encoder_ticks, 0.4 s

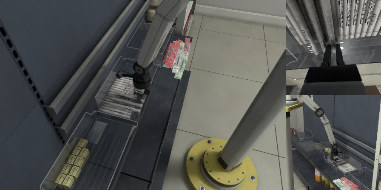R joints 58 129 33 0 15 -13, 310 -323 36, 4 -6 -100, -71 -70 2, 12. Camera 574 198 719, -31 -58 -75, -89 46 1
2711,3510,2422,2050,2213,1899,12

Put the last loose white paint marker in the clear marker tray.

2711,3499,2442,2050,2205,1899,27
